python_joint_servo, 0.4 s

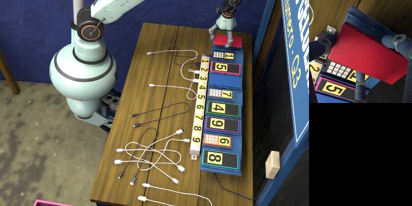R joints 1 41 69 0 62 18, 596 -4 111, -2 1 -100, 95 -32 -2, 75, tips 0 -48 146, 39 23 146, -38 22 146. Torso joints 243. Base. Camera 81 -1226 1232, 8 61 -78, 99 -15 -1
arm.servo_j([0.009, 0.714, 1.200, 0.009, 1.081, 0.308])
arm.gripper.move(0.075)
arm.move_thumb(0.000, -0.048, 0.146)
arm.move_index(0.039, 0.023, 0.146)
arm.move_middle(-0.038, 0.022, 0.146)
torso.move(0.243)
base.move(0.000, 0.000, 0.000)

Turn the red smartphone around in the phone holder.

arm.servo_j([0.011, 0.707, 1.211, 0.005, 1.071, 0.234])
arm.gripper.move(0.061)
arm.move_thumb(0.000, -0.023, 0.141)
arm.move_index(0.010, 0.006, 0.136)
arm.move_middle(-0.010, 0.006, 0.136)
